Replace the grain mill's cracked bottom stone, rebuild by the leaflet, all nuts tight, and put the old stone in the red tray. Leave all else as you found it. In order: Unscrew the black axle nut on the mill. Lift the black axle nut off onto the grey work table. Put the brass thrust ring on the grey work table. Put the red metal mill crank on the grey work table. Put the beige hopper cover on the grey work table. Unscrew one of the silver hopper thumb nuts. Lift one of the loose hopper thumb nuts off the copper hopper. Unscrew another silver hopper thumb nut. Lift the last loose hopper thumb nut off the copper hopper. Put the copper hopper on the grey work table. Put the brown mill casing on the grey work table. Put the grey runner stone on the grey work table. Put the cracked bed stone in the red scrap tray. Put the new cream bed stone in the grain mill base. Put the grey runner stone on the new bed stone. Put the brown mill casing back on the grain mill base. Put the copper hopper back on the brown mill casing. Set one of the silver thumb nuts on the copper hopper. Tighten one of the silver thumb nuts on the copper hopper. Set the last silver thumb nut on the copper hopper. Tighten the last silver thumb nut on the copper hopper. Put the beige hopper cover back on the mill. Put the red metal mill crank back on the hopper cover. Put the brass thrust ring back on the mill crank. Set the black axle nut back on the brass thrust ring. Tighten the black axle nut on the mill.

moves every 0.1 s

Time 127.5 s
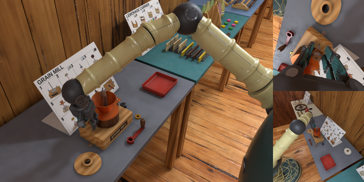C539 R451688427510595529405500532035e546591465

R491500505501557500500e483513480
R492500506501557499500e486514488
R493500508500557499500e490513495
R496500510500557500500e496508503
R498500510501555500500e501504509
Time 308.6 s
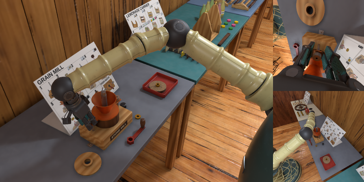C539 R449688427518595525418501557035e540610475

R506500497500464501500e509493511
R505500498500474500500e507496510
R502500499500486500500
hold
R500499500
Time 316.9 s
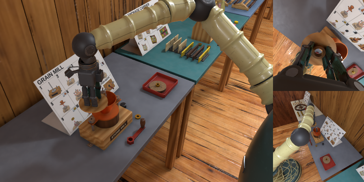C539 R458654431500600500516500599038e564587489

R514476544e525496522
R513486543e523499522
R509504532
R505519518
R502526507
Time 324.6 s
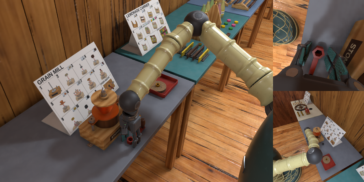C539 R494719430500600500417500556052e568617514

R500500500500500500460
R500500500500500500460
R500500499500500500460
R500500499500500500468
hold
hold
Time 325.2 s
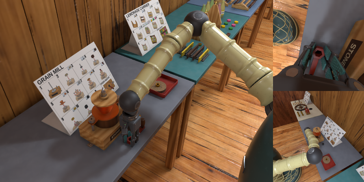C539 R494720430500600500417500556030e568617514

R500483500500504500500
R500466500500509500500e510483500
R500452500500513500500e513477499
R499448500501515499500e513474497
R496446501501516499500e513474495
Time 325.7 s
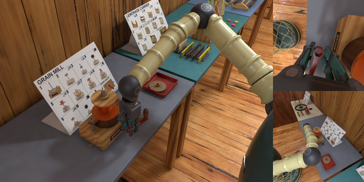C539 R493699431500600500430500572030e574608514

R494447503500517499500e513475494
R492447505500517500500e512476493
R488448508501517500500e509477492
R484451510501517499500e506479490
R481453512500517499500e504481489
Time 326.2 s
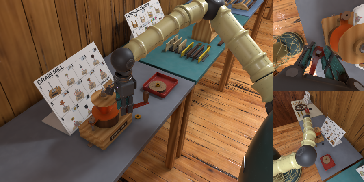C539 R487671435500600499457501590030e580596510

R479454514500517500500e503483489
R476456517501517500500e499485488
R472460519501516500500
R469467521501516500500
R469478522501515500500
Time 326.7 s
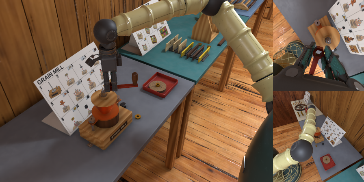C539 R472650445500600500487500599030e579588504

R472490519501513500500e486501490
R480509513500511500500
R489525507500508500500
R496528503501504500500
R500521500
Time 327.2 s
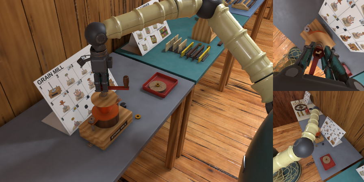C539 R465658450500600500502500600030e574591501

R501511499500500500500
hold
hold
hold
hold
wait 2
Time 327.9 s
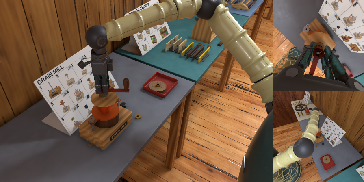C539 R465660450500600500502500600030e573591502

R498500499500501495500e491505495
R497501499500501490500
R496503498500500489500
R498502498500500492500
R501501499500500495500
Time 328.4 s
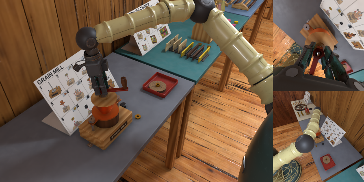C539 R463661450514599499503500600030e567594497

R502502500
R502503500500500500500
R503503500500500502500
R504503500500500504500
R503504500500501507500
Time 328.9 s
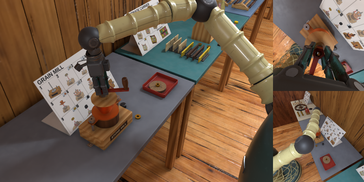C539 R464661450509600500503500600030e568593498

R503505500500501508500
R502506500500500507500e511502511
hold
R500500499500500501500
hold
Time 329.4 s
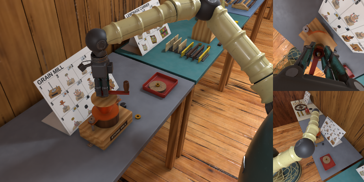C539 R465663450500600500504500600030e573593502

hold
R500502500
R500504500
R500506499
R500505499
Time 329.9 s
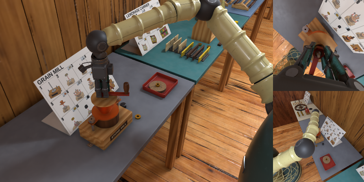C539 R465665450500600500504500600030e573593502

R500503500
hold
hold
R500501499500500500522
hold
hold
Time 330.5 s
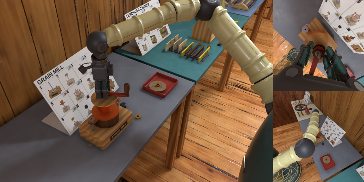C539 R465665450500600500504500600052e572594502

hold
hold
hold
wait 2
R500484500
R501468501e505490497
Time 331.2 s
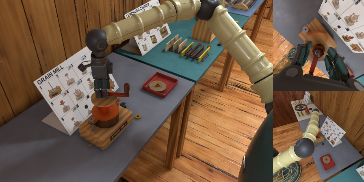C539 R464661450500600500504500600052e573593502

R507459503500497500500e510489501
R515461507500494500500e517489505
R526468514500492500500e527491513
R536477519500491500500e534496522
R542487523500491500500e539501527
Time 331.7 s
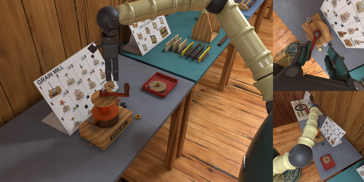C539 R478644457499600500491500600052e585588507

R544498524500491499500e540506529
R544510523500490499500e539511529
R541519521500490499500e537515529
R535530518500491499500e529520526
R527538514500491499500e521522523
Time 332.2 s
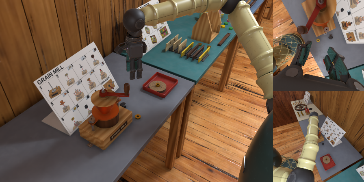C539 R499653468499600500473500596052e605594523

R517546509500491499500e511522517
R508550503500491499500e501521512
R503551500500491499500e494521509
R501551499500491500500e493520508
R501551500500491500500e492520507
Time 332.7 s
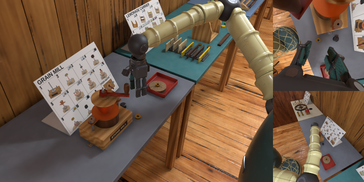C539 R502681470500600500457500590052e606606530

R501551500500490500500e492520507
R500550499500491500500e491520506
R500549499500491500500e490519505
R501542499500492500500e492517504
R501533499500494501500
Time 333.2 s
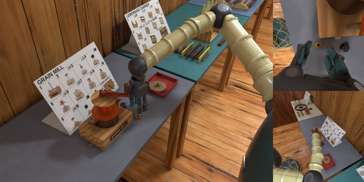C539 R502706470501600500443500582052e601616533

R500518499500497501500
hold
hold
hold
R500499500500500500492
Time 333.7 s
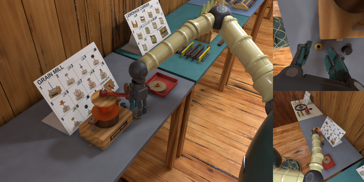C539 R502709470500600500441500581052e600618533

hold
hold
hold
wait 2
R500513499
R499525498
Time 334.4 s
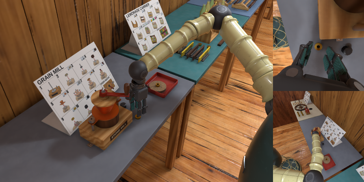C539 R502711470500600500441500581044e599618533

R499526498e492511501
R499518499e495510502
R500509500
R501503499
hold
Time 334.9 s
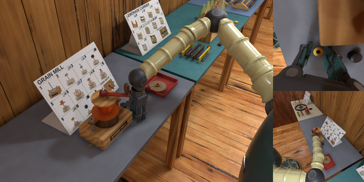C539 R502720470500600500441500581044e596622533

hold
R500499500500500500460
R500499500500500500460
R500500499500500500460
R500500499
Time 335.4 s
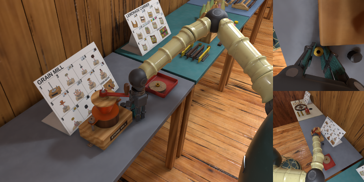C539 R502720470500600500441500581027e596622533

hold
hold
R500482500
R500463500e510486499
R500450499e512483498
R500447499e511482497
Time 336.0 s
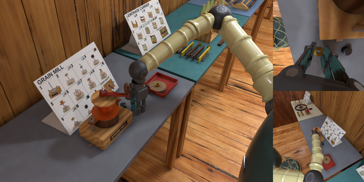C539 R502706470500600500441500581026e600617533

R499445499e511480496
R499444500e510480495
R499444500e509481495
R499445499e508480494
R497445498e504480492
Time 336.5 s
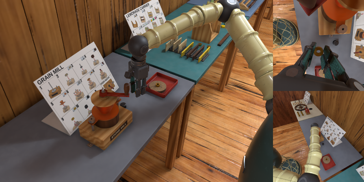C539 R502676470500600500441500581026e606607530

R494446496e500480490
R488448493e493479486
R481451490e486478482
R472457485e477479477
R465463481e469481473
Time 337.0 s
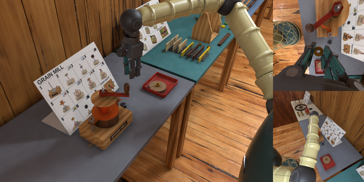C539 R494649465500600500441500581026e600595522

R459474478e463485471
R454484475e459489469
R453495474e457495469
R454504475e459500470
R462513480e467504477
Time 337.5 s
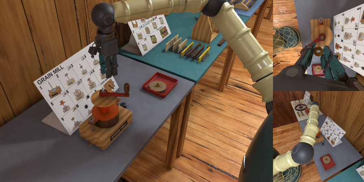C539 R470641452501600500441501581026e578590505

R474518486e476507486
R487513493
hold
hold
R501500500
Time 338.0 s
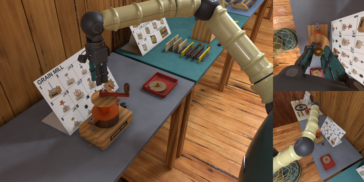C539 R463646448500600500441500581026e571592501

hold
hold
R500500500
R500500500
hold
hold
R500500500
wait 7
R500499499
hold
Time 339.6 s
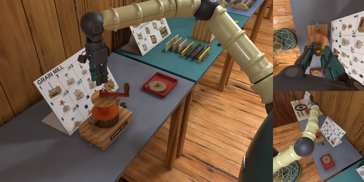C539 R463647448500600500441500581026e571592501

hold
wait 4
R503510501
R506521503
R506523504
R504518503
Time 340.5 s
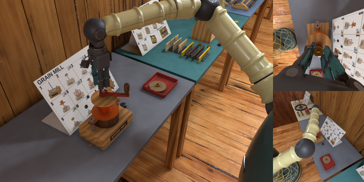C539 R464654450500600500441500581026e573594503

R502511499502500502500e502504505
R502507497505500504500
R502504497507500505500
R502503497507500505500
R500503499504500503500
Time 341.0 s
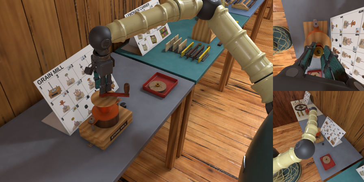C539 R465658449493599509442489580026e574593503

R499504501
R498504502496500497500
R499503502493500495500
R499504501493500495500
R500504500495500496500
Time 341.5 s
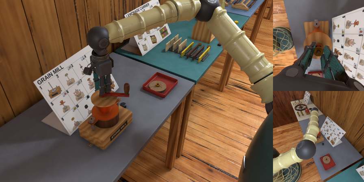C539 R465660450498600502441497581026e573596505

R501503499497500498500
hold
R500501500
hold
R500501500500500500517
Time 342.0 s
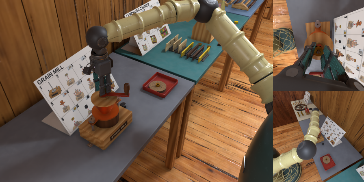C539 R465660450500600499441500581026e572597505

hold
hold
hold
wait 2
R501484501500498500504e501497499
R502470504500495500500e505494499
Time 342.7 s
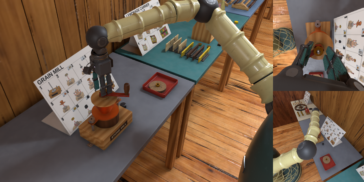C539 R465660450500600499441500581044e573596505

R508475515500492500500e511497506
R513492527500489500500e517504516
R516511538500486500500e521513525
R519524542500484500500e523520530
R519533539500483499500e521523529
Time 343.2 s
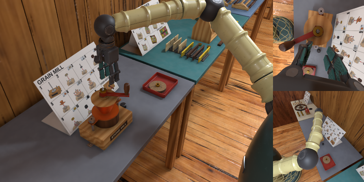C539 R472657466500600499424500565048e583600515

R517538536501483500500e519524526
R515543532501483500500e517526524
R514546529500483500500e515527522
R511547525500483500500e512526518
R510550521500483500500e510526516
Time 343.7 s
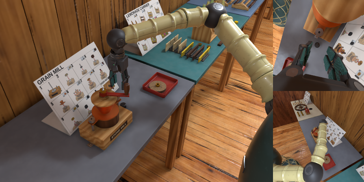C539 R480681483500600500407500537048e592615528

R508552516500483500500e506525513
R506551512500483500500e503523510
R504545507501485500500e500521507
R502535503501489500500e499517505
R501519500500494501500e498509502
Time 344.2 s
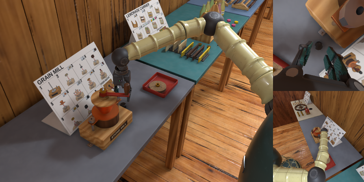C539 R482706489500600500400500509048e593627533

R501506500
hold
hold
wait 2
R500499499
hold
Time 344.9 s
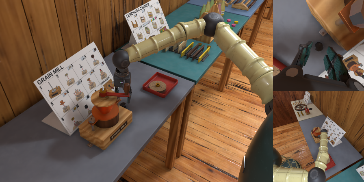C539 R482708489500600500400500507048e593627533

hold
hold
R499513499
R499526498
R499528498e493512500
R499519499e496510501
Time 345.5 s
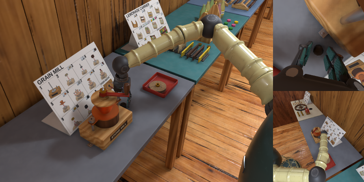C539 R482716489500600500400500507048e591630533

R500509499
R501503499
hold
hold
R500499500500500500460
